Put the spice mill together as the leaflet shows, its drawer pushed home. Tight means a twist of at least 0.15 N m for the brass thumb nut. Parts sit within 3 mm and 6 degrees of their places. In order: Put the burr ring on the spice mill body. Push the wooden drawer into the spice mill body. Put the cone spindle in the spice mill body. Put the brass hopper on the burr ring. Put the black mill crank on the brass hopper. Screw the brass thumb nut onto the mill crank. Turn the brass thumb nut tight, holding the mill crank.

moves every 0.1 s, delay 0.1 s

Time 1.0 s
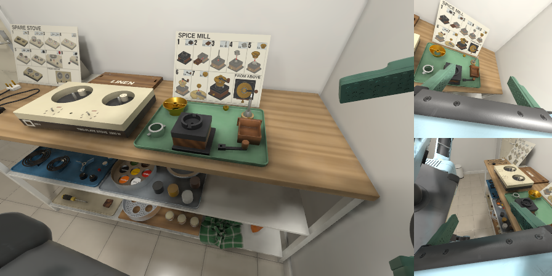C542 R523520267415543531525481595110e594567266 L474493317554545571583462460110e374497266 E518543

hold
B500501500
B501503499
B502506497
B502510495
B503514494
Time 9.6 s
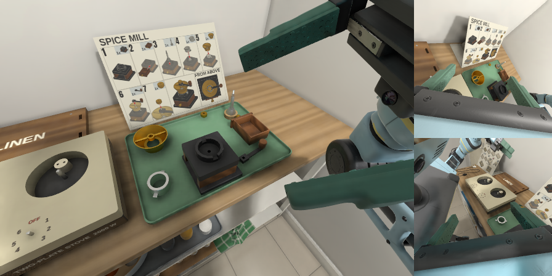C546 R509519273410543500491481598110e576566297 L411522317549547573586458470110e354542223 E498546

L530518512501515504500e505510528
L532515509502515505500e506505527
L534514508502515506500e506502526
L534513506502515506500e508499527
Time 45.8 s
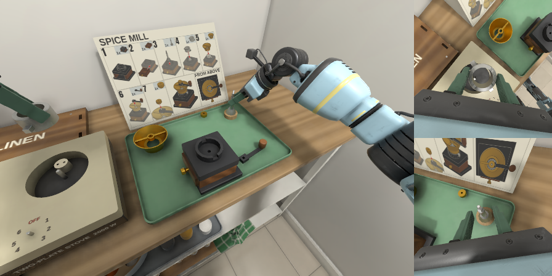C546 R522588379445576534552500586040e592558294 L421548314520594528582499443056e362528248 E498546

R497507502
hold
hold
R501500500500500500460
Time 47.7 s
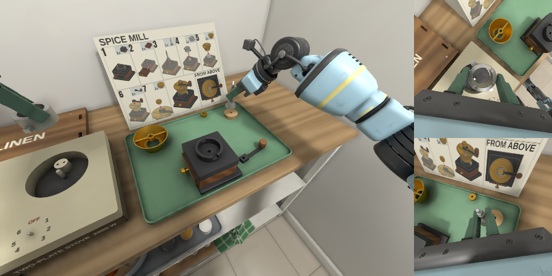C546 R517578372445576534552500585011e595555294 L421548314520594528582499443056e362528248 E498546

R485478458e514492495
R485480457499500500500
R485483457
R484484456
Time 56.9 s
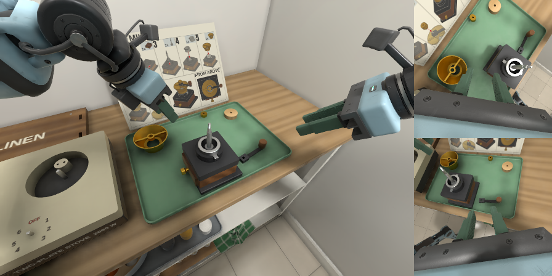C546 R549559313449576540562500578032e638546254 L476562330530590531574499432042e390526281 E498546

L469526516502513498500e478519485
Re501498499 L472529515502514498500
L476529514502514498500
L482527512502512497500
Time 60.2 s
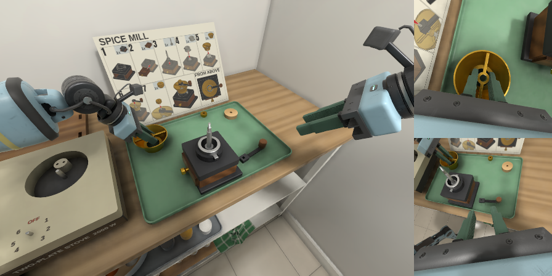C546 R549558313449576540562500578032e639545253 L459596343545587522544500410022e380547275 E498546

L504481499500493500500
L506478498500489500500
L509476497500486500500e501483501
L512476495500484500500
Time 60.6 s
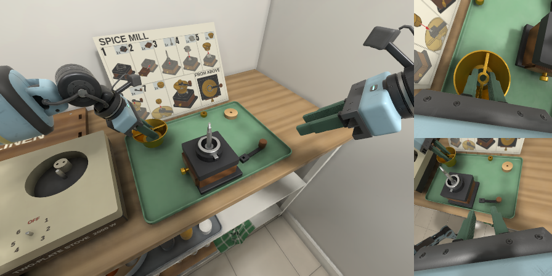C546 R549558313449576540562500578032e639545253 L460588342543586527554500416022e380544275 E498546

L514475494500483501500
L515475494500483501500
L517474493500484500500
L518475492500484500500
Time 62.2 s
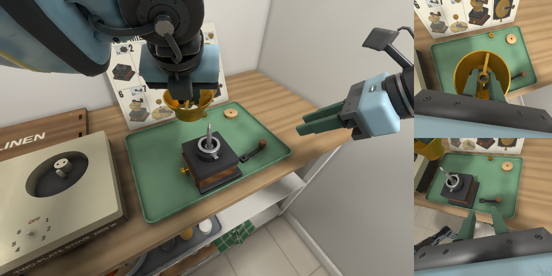C546 R549559313450576540562500578032e639545253 L492550327499586550600500501022e417510289 E498546

L515497492500484500500
L513500493500484500500
L511503494500484500500
L508508495500486500500
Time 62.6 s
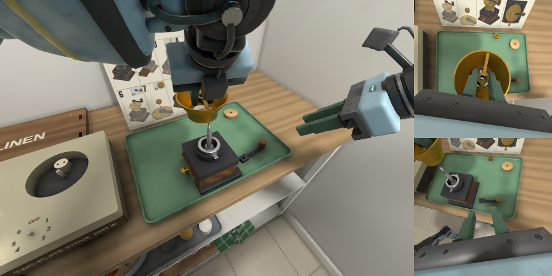C546 R549559313450576540562500578032e639545253 L499548323487586549597500526022e430507289 E498546

L505514496501489500500
L503519497500493500500
L502522498500496500500
L500518500
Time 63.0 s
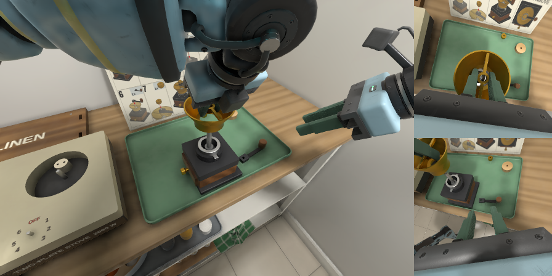C546 R549559313449576540562500578032e639545253 L502554321478586546591500542022e437508290 E498546

L500511500e500502501
L500505499
hold
L500500500
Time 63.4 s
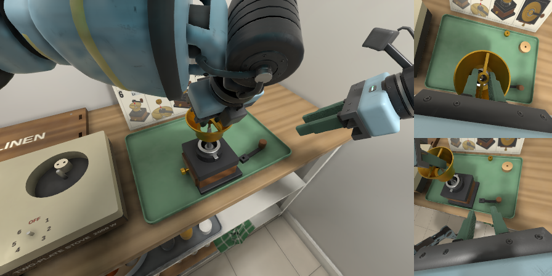C546 R549559313449576540562500578032e639545253 L502560321478586546590500544022e437510291 E498546

hold
hold
hold
L500504500500499500500
L500509500
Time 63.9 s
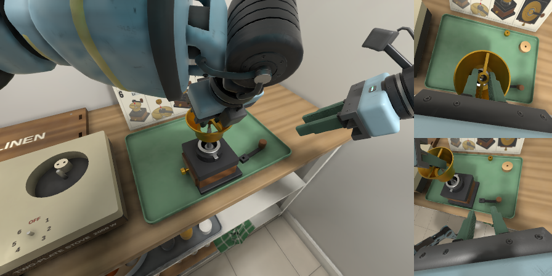C546 R549559313449576540562500578032e639545253 L502560321478586546590500544022e437510291 E498546

L500510500500499500500
L500508500
hold
hold
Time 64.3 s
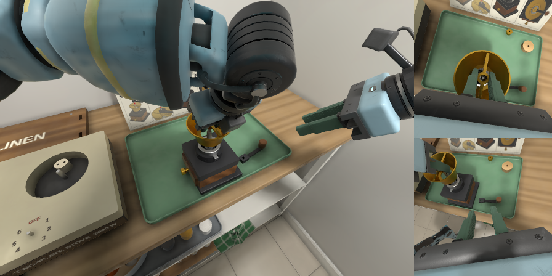C546 R549559313449576540562500578032e639545253 L502564321477586545589500545022e437512292 E498546

hold
L499502500
L499505500
L499508499
L500509499500501500500
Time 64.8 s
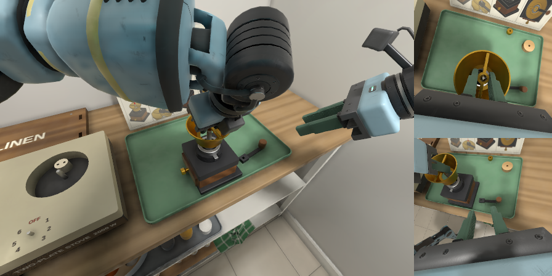C546 R549559313449576540562500578032e639545253 L501565321477586545589500545022e437513292 E498546

L500509500
L500508500
L500508500
L500508500
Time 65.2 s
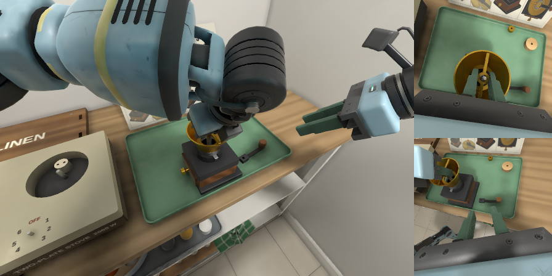C546 R549559313449576540562500578032e639545253 L501569321478586546590500544022e437515293 E498546

L500507500
L500505500
hold
hold
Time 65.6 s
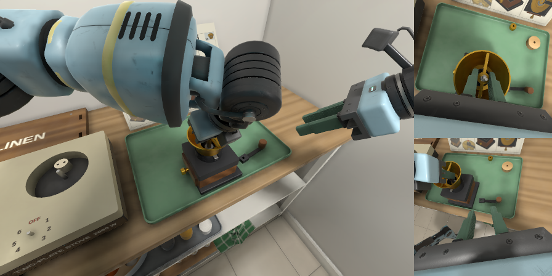C546 R549559313449576540562500578032e639545253 L501572321478586546590500544022e437516294 E498546

L500501499
L500502499500500500516
hold
hold
hold
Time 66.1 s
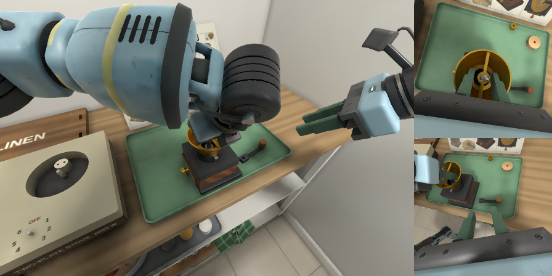C546 R549559313449576540562500578032e639545253 L501573321478586546590500544038e437517294 E498546

R499500500501500500508
R499501501500498500500 L500497500
R498504502500496499500 L501493499
R495507504499492499500 L502486497
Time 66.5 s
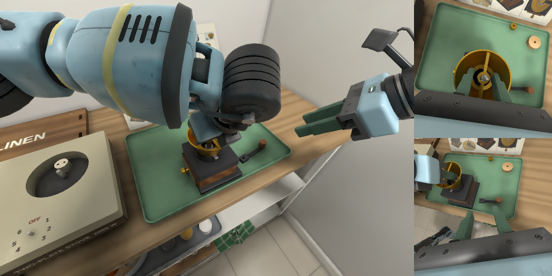C546 R548559313449576540561500579040e639545253 L501572321478586546590500544038e437516294 E498546

R493510505499489498500 L501480495
R492512506499486498500 L495475495
R491513507499484498500 L488472494
R491513508499484497500 L477473494
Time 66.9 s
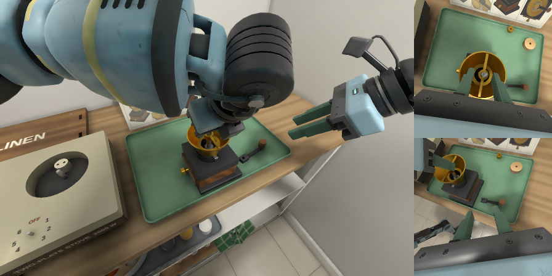C546 R545563315445578530548500588040e636548258 L501564319478586546590500544038e436512292 E498546

R491512509499484497500 L468477496
R490512509499484498500 L460483496e461490489
R491513509500484498500 L456488497
R492513508500484497500 L454492497
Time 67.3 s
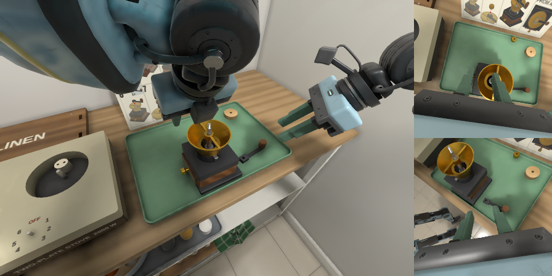C546 R541569319442580514524500597040e631551265 L488553317478586546590499544038e423507288 E498546

R492512508500484497500 L453494498
R491513508500484497500 L452496499499501500500
R492514508500484497500 L452497499
R492514507501484497500 L453497499e459506477
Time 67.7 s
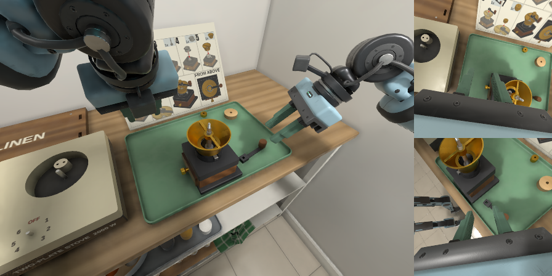C546 R538574322444583500499500600040e624554273 L467550316479586546590499543038e403508282 E498546

R493514507501484497500 L454497499500500501500
R493515506501484497500 L454498498
R493515505501484497500 L453498499
R493516503501484497500 L452497499
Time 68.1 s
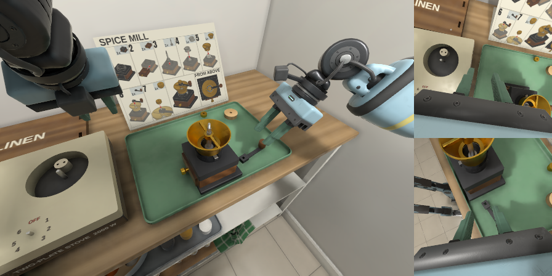C546 R534581325449585487474499597040e616556280 L446549316478586546590500543038e384513272 E498546

R493517502501484497500 L453497499
R494517502501485498500e486501510 L457497498e474511470
R495515501501487498500 L463496498e479508472
R496511500501491499500 L475496499
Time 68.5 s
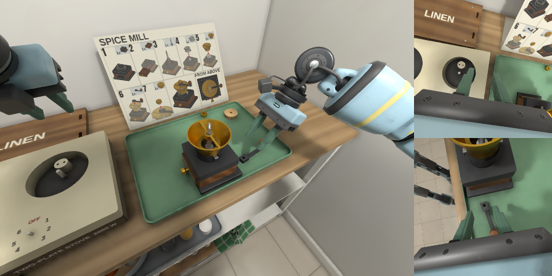C546 R532588326457587476451500587040e609558285 L426548316478586546590500543038e370519258 E498546

R498507500501495499500 L486498500
R500504500 L494499500
hold
R500500500 L500500500
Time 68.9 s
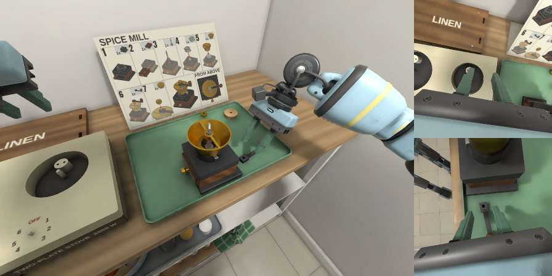C546 R530591326460588473443500582040e607558287 L418547315478586546590500543038e366521253 E498546

hold
R499500500
R498504499
R497509498
R495515496499499500500
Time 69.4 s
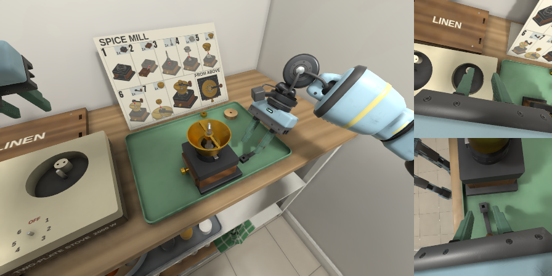C546 R530592326460588473444500583040e607559287 L418547315478586546590500543038e366521253 E498546

R493519495
R493519496
R495515497
R496511497
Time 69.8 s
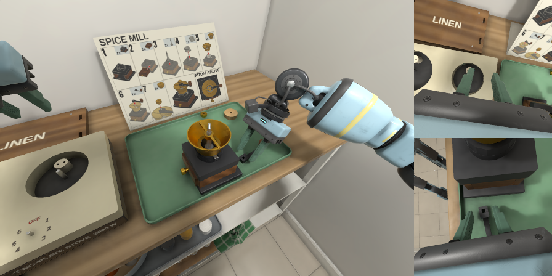C546 R527599324461588472443500582040e606563287 L418547315478586546590500543038e366521253 E498546

R497507498
hold
R500501500
R500500500500500500460
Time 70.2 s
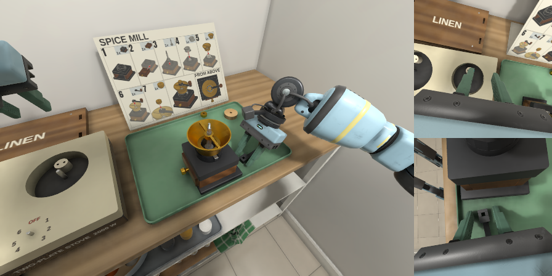C546 R526603324460588472443500582040e605564286 L418547315478586546590500543038e366521253 E498546

hold
hold
hold
hold
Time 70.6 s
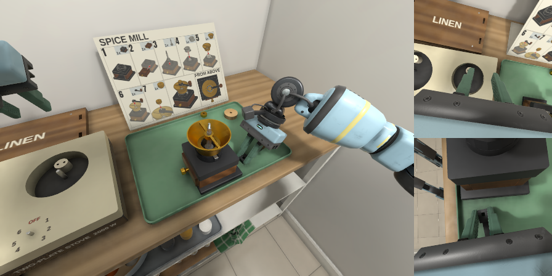C546 R526603324460588472443500582019e605564286 L418547315478586546590500543038e366521253 E498546

hold
R500496500
R500491500500501500500
R499481500500504500500
R497471500500508500500
R495462500500512500500
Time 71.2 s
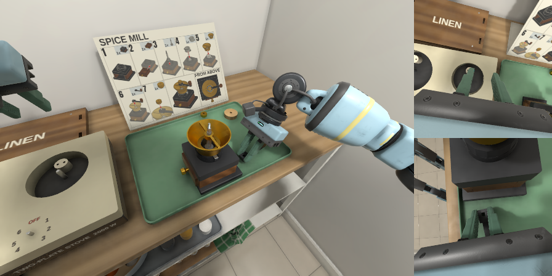C546 R526598324460588473445500584019e606563286 L418547315478586546590500543038e366521253 E498546

R493458499499516500500
R492455499499517501500
R491454498500518501500
R490457498500518500500
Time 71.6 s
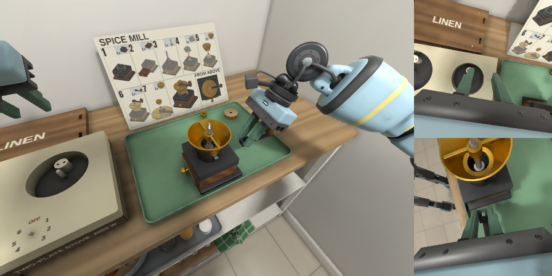C546 R523581324455587483465501594019e607555287 L418547315478586546590500543038e366521253 E498546

R489463498500518500500
R488471498500518501500
R487477498499518501500
R487481497499518500500
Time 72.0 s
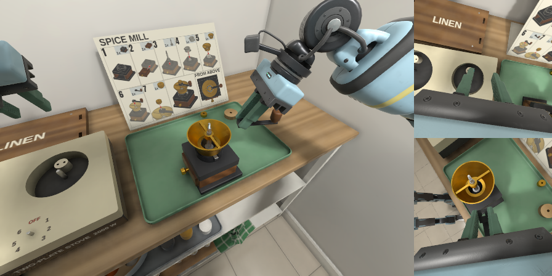C546 R519564323452587497493500600019e607547288 L418547315478586546590500543038e366521253 E498546

R487484497500518500500e497484502
R488486497500518500500
R488486497499518500500
R488488497499518500500
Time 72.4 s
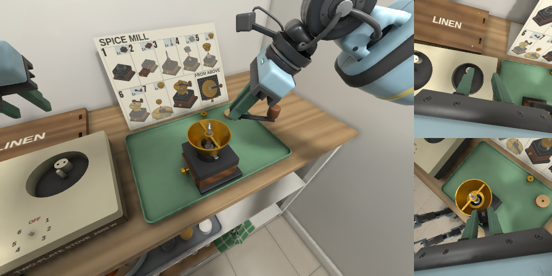C546 R513557322452587510520500598019e605541289 L418547315478586546590500543038e366521253 E498546

R488489498500518500500
R488491497500518500500
R489492497500518500500
R490494497500518500500
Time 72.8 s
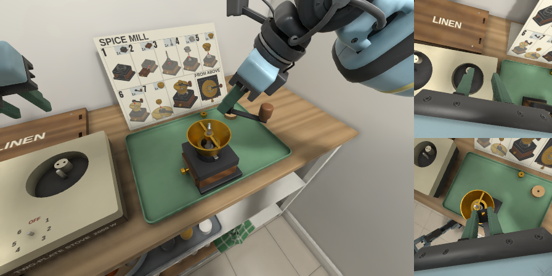C546 R508552320457587522546500589019e601535291 L418547315478586546590500543038e366521253 E498546

R490496497499518500500
R491500498499518500500
R492502498500518500500
R494505498500518500500
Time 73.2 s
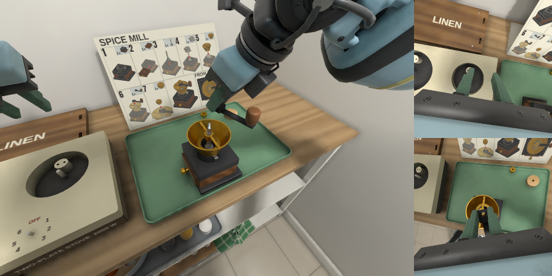C546 R503551319465587533569500572019e596530293 L418547315478586546590500543038e366521253 E498546

R495507499499518500500
R496510499499515500500
R497513499500512500500
R499511499500508500500e495499501
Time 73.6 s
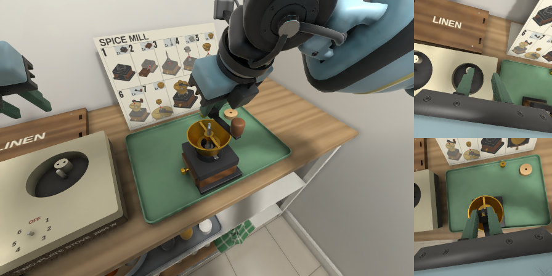C546 R501554319474588541585501552019e590528295 L418547315478586546590500543038e366521253 E498546

R500508500e498498500
R500504500499501500500
hold
hold
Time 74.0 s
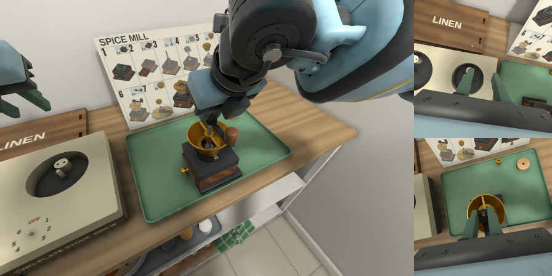C546 R501557319477588543589501546019e589528295 L418547315478586546590500543038e366521253 E498546

hold
R501504501500502500500
R502508501500503500500
R501510501
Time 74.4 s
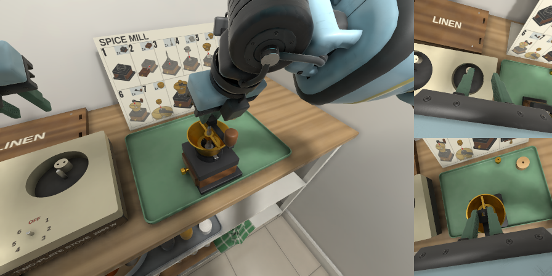C546 R501559319478588543590501544019e589529296 L418547315478586546590500543038e366521253 E498546

R500508501
R500505500
hold
hold
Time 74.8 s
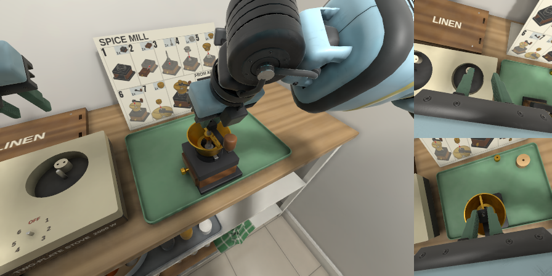C546 R501561319479588543590501543019e589530296 L418547315478586546590500543038e366521253 E498546

hold
R500502500
R500505499
R500507499
R500506500
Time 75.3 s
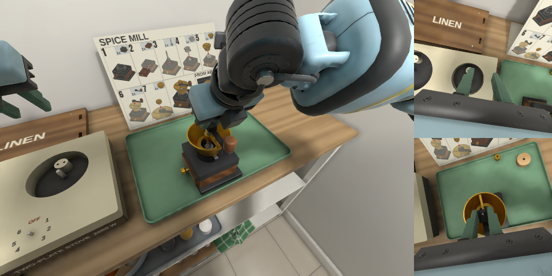C546 R501563319478588543590501543019e589531296 L418547315478586546590500543038e366521253 E498546

hold
R500501500
hold
hold
R500504500
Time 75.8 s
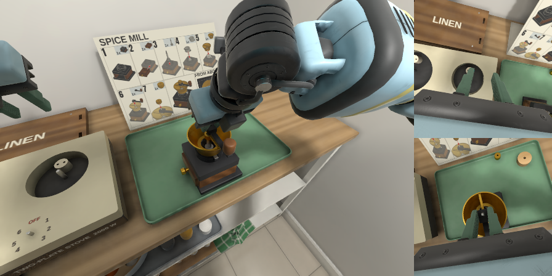C546 R501564319478588543590501543019e590532296 L418547315478586546590500543038e366521253 E498546

R500507500500500499517
hold
R500501500
hold
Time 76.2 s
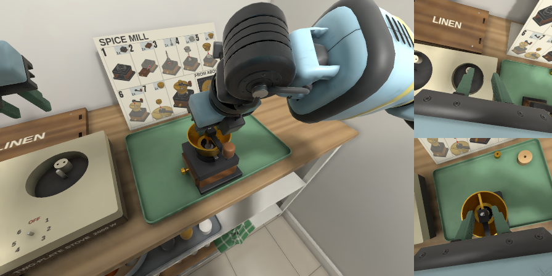C546 R501566319479588543590500543036e589533296 L418547315478586546590500543038e366521253 E498546

hold
R501497499
R502493497
R502487495
R503482495501500501509
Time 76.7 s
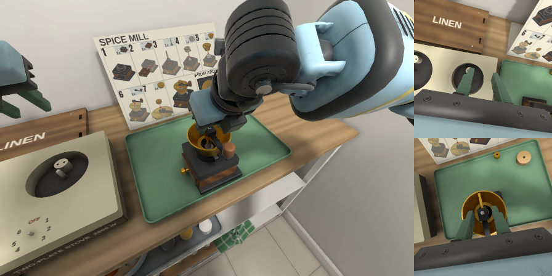C546 R501564318479588543590500543036e590532296 L418547315478586546590500543038e366521253 E498546

R503480500503499502500
R504481508505498502500
R504486521507497503500
R504494533509496504500
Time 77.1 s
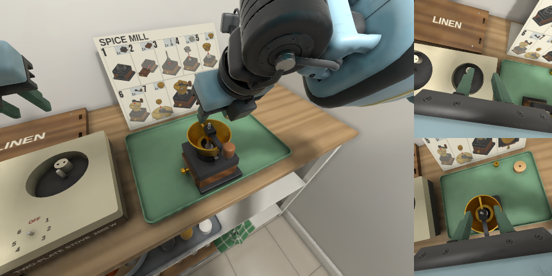C546 R503556320476585548589500545045e592529295 L418547315478586546590500543038e366521253 E498546

R503504540509496505500
R502512543508496505500
R501517543508496504500e509517498
R501519543508496504500
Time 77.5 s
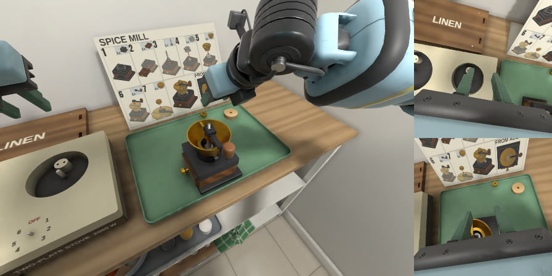C546 R504558337467576555586500551045e596535294 L418547315478586546590500543038e366521253 E498546

R500520543507497504500
R498523542507497504500
R497525539507497504500
R497528536506497504500
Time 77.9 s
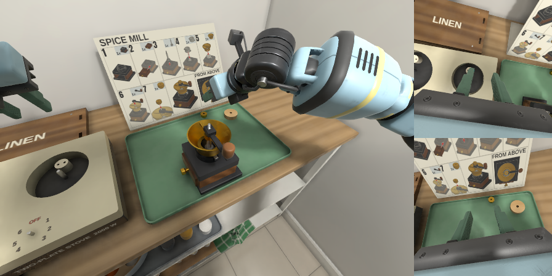C546 R503568356460568561583500555045e597543294 L418548315478586546590500543038e366521253 E498546

R496532531506497503500
R496536526505498503500e495522500
R496536520504498503500e495520500
R496533515504498502500e495519499
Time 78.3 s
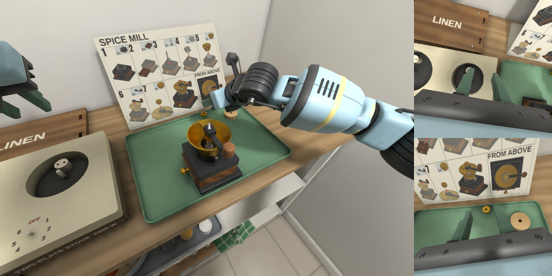C546 R502582369454561564581500558045e595553294 L418547315478586546590500543038e366521253 E498546

R497523510503499502500
R499514506
R499507502
hold
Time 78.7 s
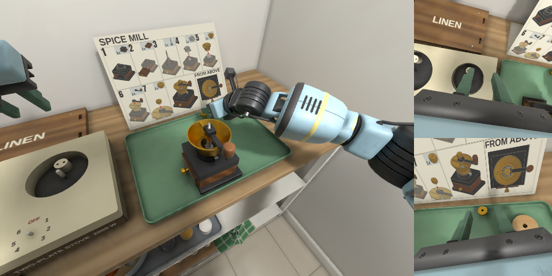C546 R501591373452558565580500560045e593559294 L418547315478586546590500543038e366521253 E498546

R500500500
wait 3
R498503502
R495508505
R492513508500499500500
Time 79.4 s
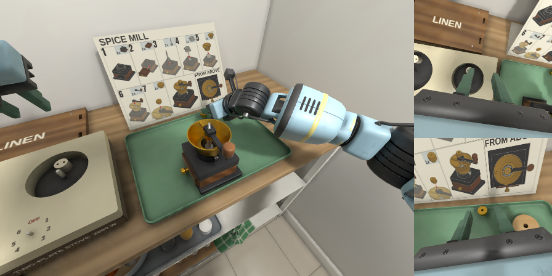C546 R500592373452558566580500559045e592560294 L418547315478586546590500543038e366521253 E498546

R491516510
R491516509
R494513507
R496509505501500501500
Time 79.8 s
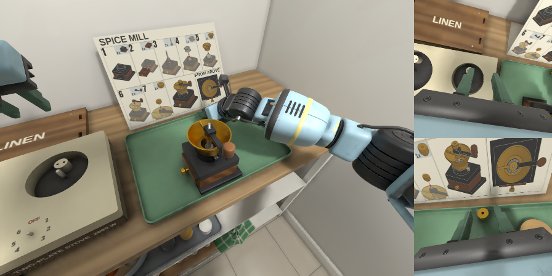C546 R496598377451558565580500560045e587563295 L418547315478586546590500543038e366521253 E498546

R498506503
R499503502500500500500
hold
hold
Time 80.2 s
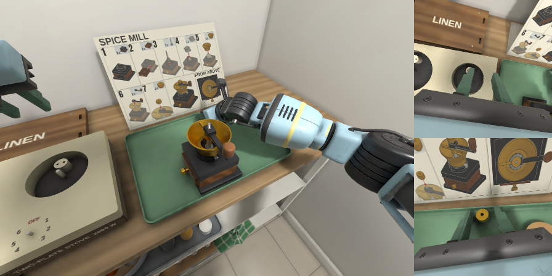C546 R495601378451558565580500560045e585564295 L418547315478586546590500543038e366521253 E498546

hold
R500500500500500500460
R500500500500500500460
R500500500500500500461
hold
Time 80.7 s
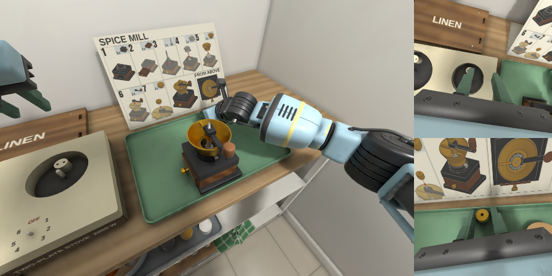C546 R495601378451558565580500560024e585564295 L418547315478586546590500543038e366521253 E498546

hold
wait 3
R500496499
R500491499
R500482497500498500500
